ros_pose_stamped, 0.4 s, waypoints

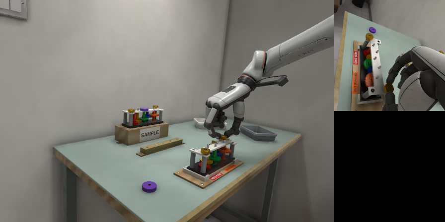R 531 221 874, 0 0 -100, -10 100 0, 6, tips 19 47 154, 30 86 157, 9 63 101, -14 59 91, -30 58 82. Base. Camera -83 515 1065, 97 -16 -17, -15 -99 7
pose: {position: {x: 0.5312, y: 0.2207, z: 0.8744}, orientation: {x: -0.048, y: 0.999, z: 0.001, w: 0.000}}
gripper: {position: 0.0061}
thumb: {thumb_x: 0.0188, thumb_y: 0.0468, thumb_z: 0.1541}
index: {index_x: 0.0298, index_y: 0.0855, index_z: 0.1570}
middle: {middle_x: 0.0091, middle_y: 0.0629, middle_z: 0.1013}
ring: {ring_x: -0.0142, ring_y: 0.0588, ring_z: 0.0908}
little: {little_x: -0.0304, little_y: 0.0577, little_z: 0.0821}
base: {forward: 0.0000, left: 0.0000, turn_left: 0.000}

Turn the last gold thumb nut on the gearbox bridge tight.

pose: {position: {x: 0.5314, y: 0.2199, z: 0.8741}, orientation: {x: -0.048, y: 0.999, z: 0.002, w: 0.000}}
gripper: {position: 0.0084}
thumb: {thumb_x: 0.0265, thumb_y: 0.0435, thumb_z: 0.1538}
index: {index_x: 0.0249, index_y: 0.0877, index_z: 0.1565}
middle: {middle_x: 0.0090, middle_y: 0.0629, middle_z: 0.1014}
ring: {ring_x: -0.0143, ring_y: 0.0588, ring_z: 0.0900}
little: {little_x: -0.0299, little_y: 0.0577, little_z: 0.0823}
base: {forward: 0.0001, left: -0.0001, turn_left: 0.000}
